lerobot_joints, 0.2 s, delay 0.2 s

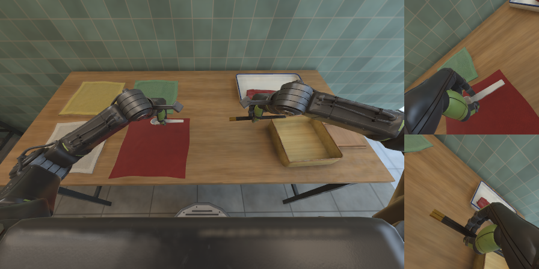R joints 71 58 -79 126 44 -78 69, 457 -200 142, 1 -1 -100, 100 2 1, 10, tips 15 34 125, 23 59 125, 7 60 125, -10 43 56, -22 41 51. L joints 44 40 -51 124 29 -93 59, 460 149 119, 1 -1 -100, -100 0 -1, 3, tips 15 -34 123, 16 -60 125, 7 -45 63, -10 -43 56, -22 -42 51. Torso joints 450. Base. Head 0 57. Camera 92 -1 585, 54 0 -84, 0 -100 0
{"right_j1.pos": 70.7, "right_j2.pos": 57.5, "right_j3.pos": -78.5, "right_j4.pos": 126.1, "right_j5.pos": 43.8, "right_j6.pos": -78.1, "right_j7.pos": 69.3, "right_grip.pos": 11, "right_thumb_x.pos": 14.9, "right_thumb_y.pos": 34.2, "right_thumb_z.pos": 124.6, "right_index_x.pos": 23.3, "right_index_y.pos": 59.1, "right_index_z.pos": 125.4, "right_middle_x.pos": 6.6, "right_middle_y.pos": 59.9, "right_middle_z.pos": 124.8, "right_ring_x.pos": -9.9, "right_ring_y.pos": 43.0, "right_ring_z.pos": 55.9, "right_little_x.pos": -21.7, "right_little_y.pos": 41.5, "right_little_z.pos": 51.0, "left_j1.pos": 43.5, "left_j2.pos": 40.0, "left_j3.pos": -50.6, "left_j4.pos": 123.5, "left_j5.pos": 29.4, "left_j6.pos": -93.2, "left_j7.pos": 58.6, "left_grip.pos": 3, "left_thumb_x.pos": 14.9, "left_thumb_y.pos": -34.3, "left_thumb_z.pos": 123.4, "left_index_x.pos": 15.7, "left_index_y.pos": -59.9, "left_index_z.pos": 124.6, "left_middle_x.pos": 6.5, "left_middle_y.pos": -44.7, "left_middle_z.pos": 63.0, "left_ring_x.pos": -10.5, "left_ring_y.pos": -43.1, "left_ring_z.pos": 55.6, "left_little_x.pos": -22.1, "left_little_y.pos": -42.2, "left_little_z.pos": 50.6, "t1.pos": 450.0, "forward.pos": 0.0, "left.pos": 0.0, "turn_left.pos": 0.0, "pan.pos": -0.1, "tilt.pos": 57.2}

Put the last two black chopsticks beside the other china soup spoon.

{"right_j1.pos": 70.8, "right_j2.pos": 57.5, "right_j3.pos": -78.5, "right_j4.pos": 126.1, "right_j5.pos": 43.8, "right_j6.pos": -78.1, "right_j7.pos": 69.3, "right_grip.pos": 0, "right_thumb_x.pos": 16.8, "right_thumb_y.pos": 49.2, "right_thumb_z.pos": 119.6, "right_index_x.pos": 22.9, "right_index_y.pos": 51.1, "right_index_z.pos": 122.7, "right_middle_x.pos": 6.0, "right_middle_y.pos": 52.8, "right_middle_z.pos": 121.3, "right_ring_x.pos": -10.1, "right_ring_y.pos": 43.3, "right_ring_z.pos": 55.7, "right_little_x.pos": -21.1, "right_little_y.pos": 40.6, "right_little_z.pos": 51.4, "left_j1.pos": 43.5, "left_j2.pos": 40.0, "left_j3.pos": -50.6, "left_j4.pos": 123.5, "left_j5.pos": 29.4, "left_j6.pos": -93.2, "left_j7.pos": 58.6, "left_grip.pos": 0, "left_thumb_x.pos": 16.0, "left_thumb_y.pos": -45.5, "left_thumb_z.pos": 120.0, "left_index_x.pos": 17.6, "left_index_y.pos": -48.2, "left_index_z.pos": 120.6, "left_middle_x.pos": 6.5, "left_middle_y.pos": -43.9, "left_middle_z.pos": 63.6, "left_ring_x.pos": -10.2, "left_ring_y.pos": -42.6, "left_ring_z.pos": 56.0, "left_little_x.pos": -21.7, "left_little_y.pos": -42.1, "left_little_z.pos": 50.4, "t1.pos": 450.0, "forward.pos": -1.8, "left.pos": 10.9, "turn_left.pos": 0.0, "pan.pos": -0.1, "tilt.pos": 57.2}
